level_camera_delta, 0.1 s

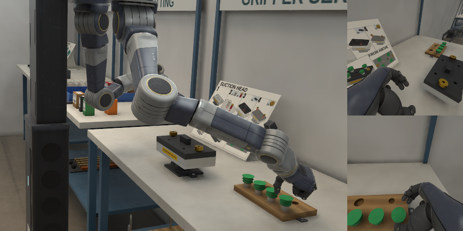R 348 428 1102, -7 82 57, 99 0 11, 51, tips 15 14 124, 24 80 125, 6 80 125, -10 40 66, -21 39 60. L 25 365 1689, -9 80 -59, -99 0 15, 44, tips 15 -18 124, 23 -76 125, 6 -76 125, -10 -40 66, -22 -39 60. Base. Camera 514, 1 21 98, 100 -6 0

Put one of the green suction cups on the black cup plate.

R500502502500500500501t500500500i500500500m500500500r500500499l500500500 L500500500500500500499t500500500i501500499m500499500r500500500l500500500 B500500500
